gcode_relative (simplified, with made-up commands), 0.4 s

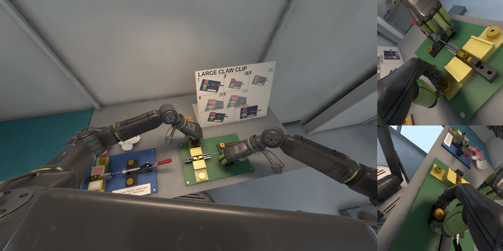R 294 -164 34, -1 0 -100, -18 98 0, 32, tips 15 24 124, 24 70 125, 6 70 125, -10 40 66, -21 39 59. L 383 8 33, 0 0 -100, 0 100 0, 6, tips 8 -40 121, 24 -68 126, 6 -55 123, -10 -42 56, -22 -42 51. Base. Head 5 56. Camera 96 6 611, 55 5 -83, 9 -100 0

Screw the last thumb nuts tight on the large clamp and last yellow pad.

T1 G91 G1 X-0.9 Y-1.0 Z0.1 A0.0 B0.0 C0.0 S34.8
T1 M100 (thumb) 0.4 -2.4 0.0
T1 M100 (index) -0.5 2.9 0.2
T1 M100 (middle) -0.4 2.0 -0.1
T2 G91 G1 X-1.3 Y-1.2 Z-0.2 A0.0 B-0.1 C-0.6 S0.0
T2 M100 (thumb) 7.1 0.0 2.1
T2 M100 (index) 0.2 1.5 -0.1
T2 M100 (middle) -0.1 4.3 -2.4
T2 M100 (ring) 0.2 -0.9 -0.9
M100 (base) 0.0 -0.3 0.0
